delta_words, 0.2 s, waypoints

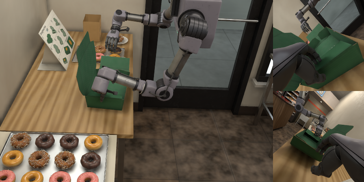R -97 949 1838, -6 90 -43, -12 -43 -89, 44, tips 15 17 124, 23 76 125, 5 76 126, -13 77 122, -34 77 110. L -135 1002 1383, -13 97 22, -6 22 -97, 39, tips 15 -20 124, 23 -73 125, 5 -73 125, -13 -74 122, -34 -74 109. Base. Camera 1922, 3 57 82, 100 -5 0

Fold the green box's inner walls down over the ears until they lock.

R right 1 down 34 tipnear 2 open 10t500496500i501506500m500505500r500504500l499505500 L right 0 tipaway 0 close 1t500500500i500500500m500499500r500500500l500500500 B500500500
